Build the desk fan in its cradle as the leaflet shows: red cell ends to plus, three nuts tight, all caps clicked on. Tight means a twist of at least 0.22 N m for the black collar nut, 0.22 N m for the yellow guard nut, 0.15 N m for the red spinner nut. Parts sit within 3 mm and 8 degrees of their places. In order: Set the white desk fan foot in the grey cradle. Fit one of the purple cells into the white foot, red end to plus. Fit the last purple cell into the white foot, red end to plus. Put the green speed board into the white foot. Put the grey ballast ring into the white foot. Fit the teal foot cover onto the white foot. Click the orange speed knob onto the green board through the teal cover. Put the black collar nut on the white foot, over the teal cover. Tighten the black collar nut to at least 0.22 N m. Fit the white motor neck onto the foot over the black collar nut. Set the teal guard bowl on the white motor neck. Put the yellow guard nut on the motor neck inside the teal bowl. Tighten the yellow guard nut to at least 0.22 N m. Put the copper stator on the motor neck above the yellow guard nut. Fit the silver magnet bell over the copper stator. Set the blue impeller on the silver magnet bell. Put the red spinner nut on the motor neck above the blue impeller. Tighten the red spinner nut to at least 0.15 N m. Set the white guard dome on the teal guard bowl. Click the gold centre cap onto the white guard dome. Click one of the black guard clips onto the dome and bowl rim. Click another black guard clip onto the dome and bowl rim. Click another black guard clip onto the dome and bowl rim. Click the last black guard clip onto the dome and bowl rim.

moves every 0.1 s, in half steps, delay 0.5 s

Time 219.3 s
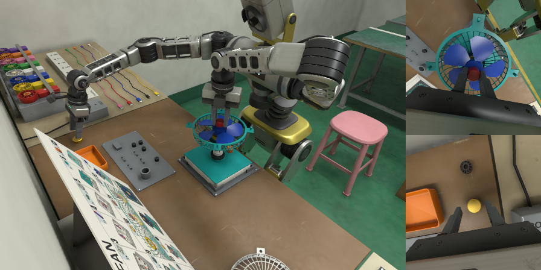C538 R379669469477596482437500578053e445607526 L516633437500600500598500478026e559555384

L500500500500604500500
L500500500500610500500
L500500500500610500500
L500500500500610500500
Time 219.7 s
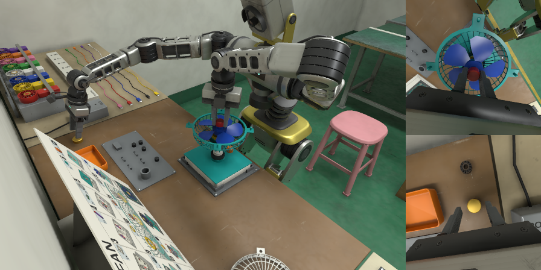C538 R379669469477596482437500578053e445607526 L516633437500600500596500470026e559556383

L500500500500612500500e491524491
L500500500500612500500
L500500500500612500500
L500500500500612500500
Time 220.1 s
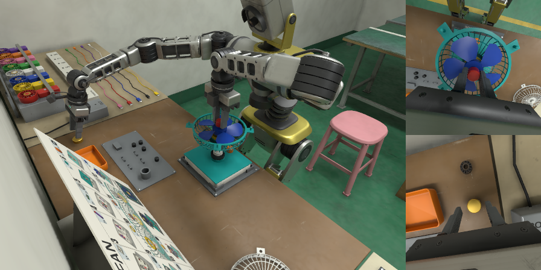C538 R379669469477596482437500578053e445607526 L515633437500600500561500421026e556563380

L500500500500612500500
L500500500500610500500e493524493
L500500500500610500500
L500500500500612500500
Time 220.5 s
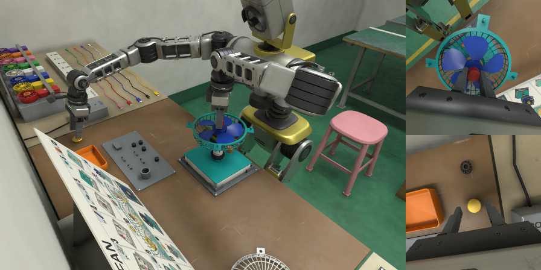C538 R379669469477596482437500578053e445607526 L515633437500600500474500403026e554569377

L500500500500612500500
L500500500500612500500e495522496
L500500500500612500500
L500500500500612500500
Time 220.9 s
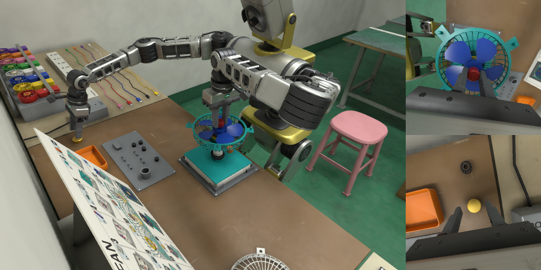C538 R379669469477596482437500578053e445607526 L515633437500600500412500453026e552575375

L500500500500612500500
L500500500500612500500e494518499
L500500500500612500500
L500500500500612500500
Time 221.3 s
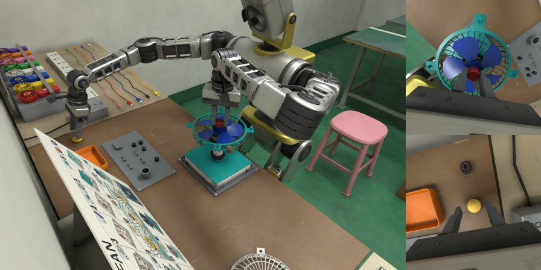C538 R379670469477596482437500578053e445607526 L515633437500600500405500532026e550581374

L500500500500612500500
L500500500500606500500
L500500500500594500500e497512500
L500500500500560500500
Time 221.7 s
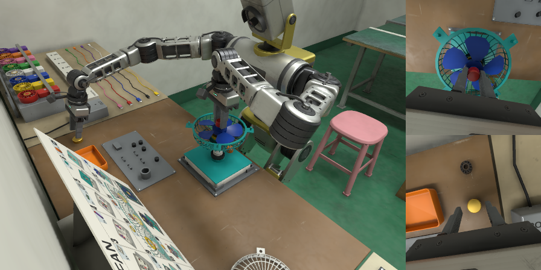C538 R379669469477596482437500578053e445607526 L516633437500600500459500591026e549586374

hold
hold
hold
L500500500499502498514
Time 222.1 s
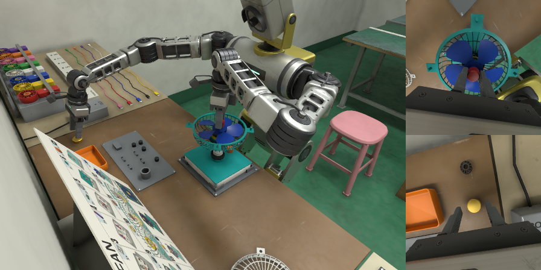C538 R379669469477596482438500578053e445607526 L515633437499600500535500594026e548591374

L500500500499502498509
hold
hold
hold
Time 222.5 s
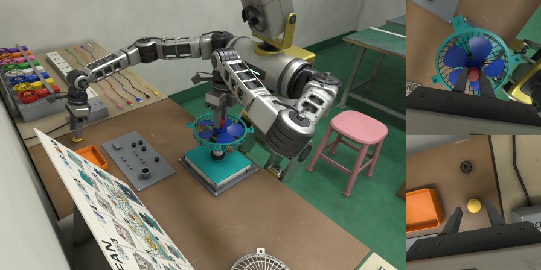C538 R379669469477596482437500578053e445607526 L515633437499600500558500581025e548592374

hold
L500478500
L502458496500496500500
L505454479500486500500e523468491
L509464461500476500500e546458482
L510484449500468500500e558474474
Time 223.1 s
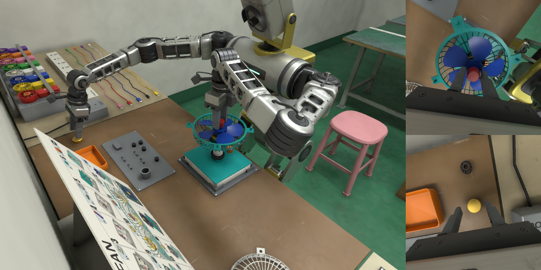C538 R379669469477596482437500578053e445607526 L515633437500600500559500581034e547591374

L513504439500462500500e561498472
L516518422500452500500
L521526405500442500500
L523532393500434500500
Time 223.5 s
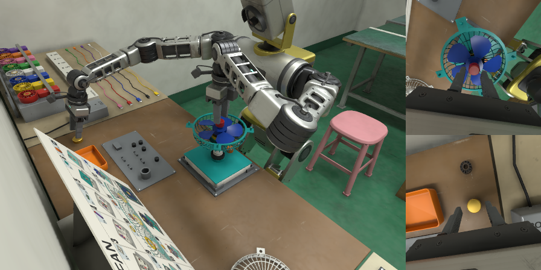C538 R379669469477596482437500578053e445607526 L516626436500600500555500583034e549587374

L524536388500430500500
L525540387500428500500
L527542386499428498500
L525544387499428498500e580522499
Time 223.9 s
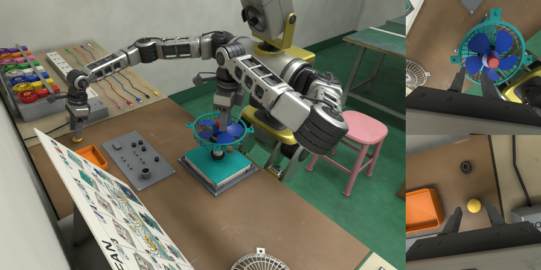C538 R379669469477596482437500578053e445607526 L519625422500600500530500596034e563586367

L522542386498430501500e569516505
L524542385498430501500e559512507
L524544385499428498500
L525544387499428498500
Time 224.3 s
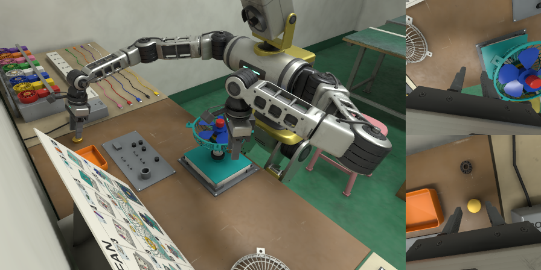C538 R379669469477596482437500578053e445607526 L523632402500600501486499599034e585593362

L525544387498430501500
L525544387498430501500
L522542389498430501500
L519540396497436500500
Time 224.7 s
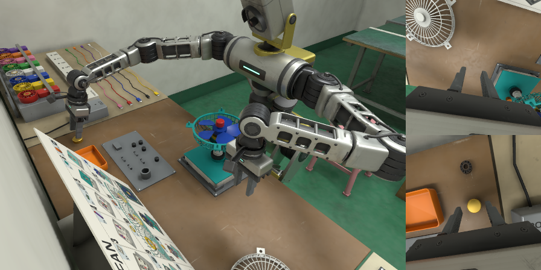C538 R379670469477596482437500578053e445607526 L529641378500600501438499578034e600597363

L517536410497444500500
L511532436498460501500
L503526463498478501500
L500514486498490501500
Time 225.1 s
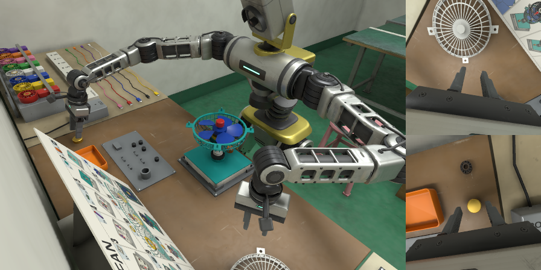C538 R379669469477596482437500578053e445607526 L535652350500600501405500530034e606600364

L498506497
L500500500500500500500
L498500501
hold
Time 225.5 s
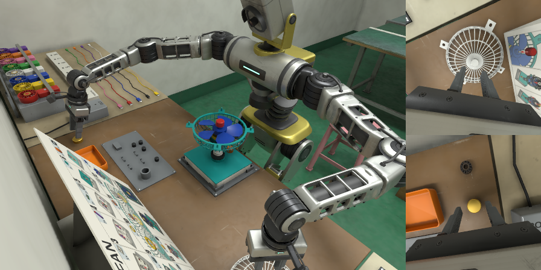C538 R379669469477596482437500578053e445607526 L540660332500600500401500489034e604602364

hold
hold
L498514501
L497530502
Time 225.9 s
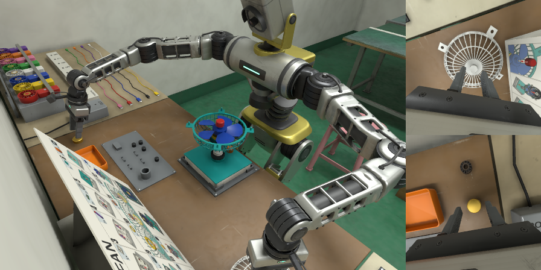C538 R379669469477596482437500578053e445607526 L540662330500600500401500485034e603603363

L500536503
L498530501
L500518500
hold
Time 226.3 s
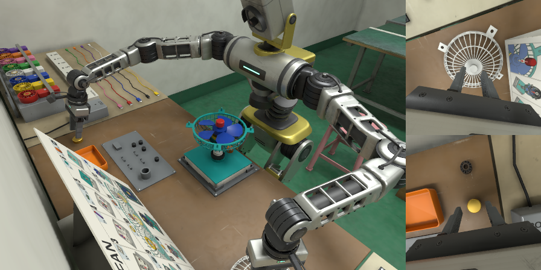C538 R379669469477596482437500578053e445607526 L539662330500600500401500485034e603603363

hold
L500500500500500500465
hold
hold
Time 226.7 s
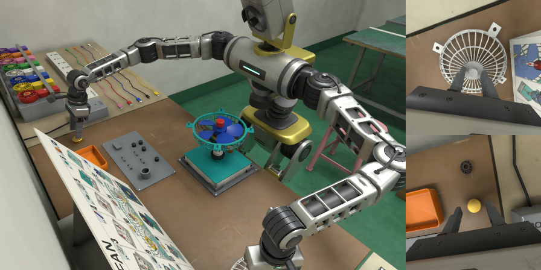C538 R379669469477596482437500578053e445607526 L539669330500600500401500485034e603605363

hold
hold
hold
L499478506500498500500
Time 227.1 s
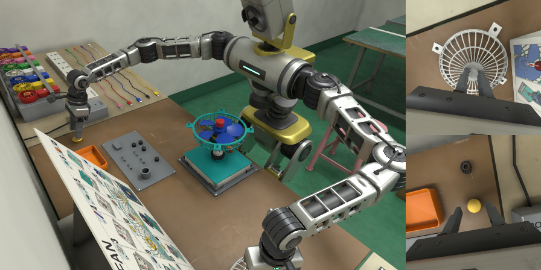C538 R379669469477596482437500578053e445607526 L539669330500600500401500485021e603605363

L497456517500494500500
L493436542500482500500
L489428567500470500500
L484422588500462500500
L483420598502460499500
L483420600502458499500
L481420602503456500500
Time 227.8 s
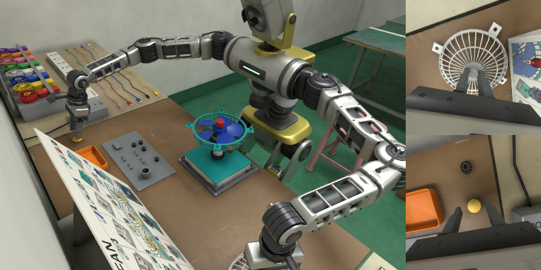C538 R379669469477596482437500578053e445607526 L539665332500600500401500483020e603604363

L483420600503456500500
L483420600500458500500e465468495
L481422604500456500500e458460496
L480426607502454499500
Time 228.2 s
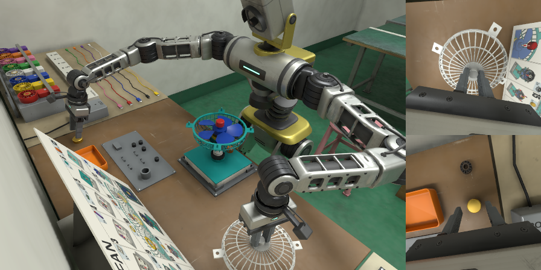C538 R379669469477596482437500578053e445607526 L536649348500600499409500459020e606600364

L481434612503454500500
L479444615503452500500e439442507
L478458621502448499500e432432514
L478470625502446499500e423436520
